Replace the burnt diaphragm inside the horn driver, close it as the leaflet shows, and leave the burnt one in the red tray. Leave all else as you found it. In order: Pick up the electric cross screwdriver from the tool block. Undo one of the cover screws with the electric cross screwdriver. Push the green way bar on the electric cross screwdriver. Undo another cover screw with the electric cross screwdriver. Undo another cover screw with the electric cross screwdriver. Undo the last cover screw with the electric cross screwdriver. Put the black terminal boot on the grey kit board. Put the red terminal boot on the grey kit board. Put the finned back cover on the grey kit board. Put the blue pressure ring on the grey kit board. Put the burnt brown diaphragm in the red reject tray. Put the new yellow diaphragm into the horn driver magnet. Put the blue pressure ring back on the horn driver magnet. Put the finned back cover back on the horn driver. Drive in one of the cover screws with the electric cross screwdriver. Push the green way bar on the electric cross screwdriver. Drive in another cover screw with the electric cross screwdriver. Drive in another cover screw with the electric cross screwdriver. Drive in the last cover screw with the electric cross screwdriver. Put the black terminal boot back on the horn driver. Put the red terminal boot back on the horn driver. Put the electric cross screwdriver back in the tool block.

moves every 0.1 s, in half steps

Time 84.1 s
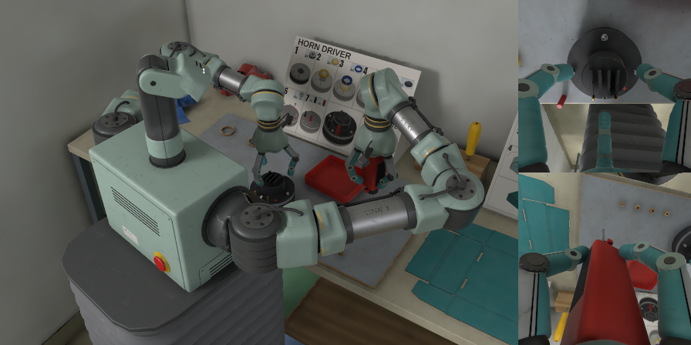C540 R554733520499600500443500582041t500472644i526513645m475513645e579694458 L495766568500600500600500490083t500550647i543475647m457475647e436701605

L497534500
L497532500
L499524499
L499516499
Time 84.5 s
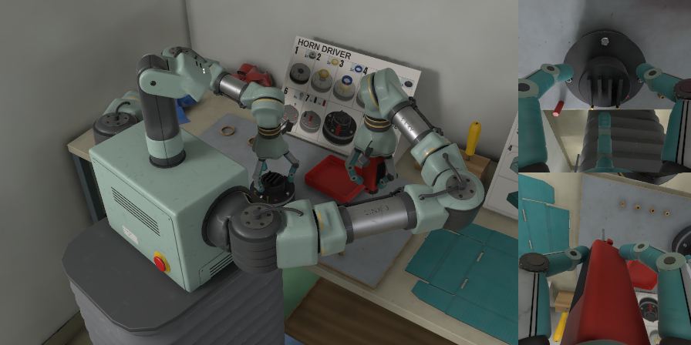C540 R554733520499600500443500582041t500472644i526513645m475513645e579694458 L495772569500600500600500490083t500550647i543475647m457475647e436705605

hold
L499502499
hold
Lt500496500i496502500m504502500
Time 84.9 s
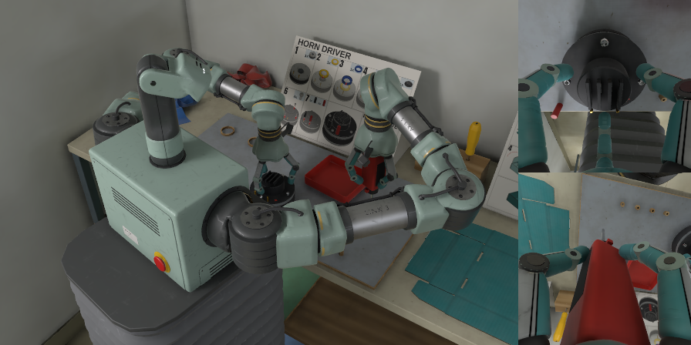C540 R554733520499600500443500582041t500472644i526513645m475513645e579694458 L495773568500600500600500490083t500550647i543475647m457475647e436706605

Lt500488500i490506500m510506500
Lt500488500i490506500m510506500
Lt500488500i490506500m510506500
Lt500495499i494503499m506503499
Lt500485495i480511493m520511493
